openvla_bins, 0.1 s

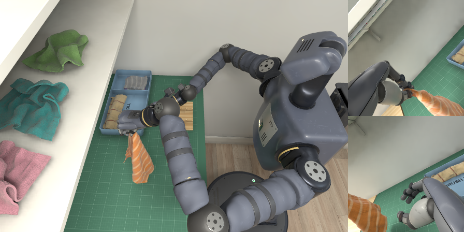R -99 29 1108, -36 89 -28, -92 -30 24, 24, tips 15 28 124, 23 66 125, 6 66 125, -10 41 65, -21 39 60. L -156 55 856, -22 62 76, 93 37 -2, 0, tips 13 -39 125, 24 -47 125, 7 -50 126, -10 -43 56, -22 -42 51. Base. Camera 1840, 0 -63 -78

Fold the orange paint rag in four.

128 128 128 128 128 128 64 128 128 128 128 128 128 128 128 128 128 128 128 128 128 128 128 128 128 128 128 128 0 128 128 128 128 128 128 128 128 128 128 128 128 128 128 128 128 128 128
